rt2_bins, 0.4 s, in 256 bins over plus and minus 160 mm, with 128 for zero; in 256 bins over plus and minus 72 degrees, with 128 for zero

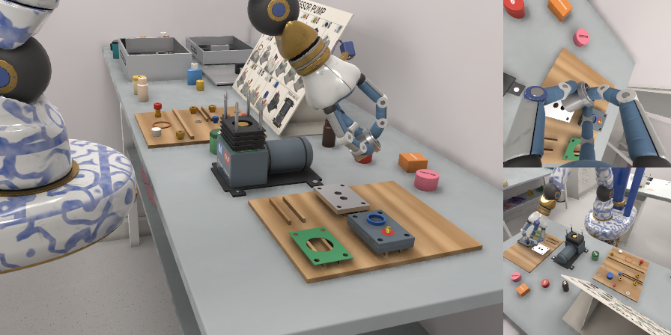R 587 -130 122, 63 -17 -76, 6 -96 26, 23, tips 0 -25 146, 6 4 139, -22 14 146. Base. Camera 167 -825 406, 28 87 -40, 96 -29 3

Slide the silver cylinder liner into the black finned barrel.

0 152 126 120 116 102 147 239 128 128 128 128 128 128 128 127 127 128 128 128
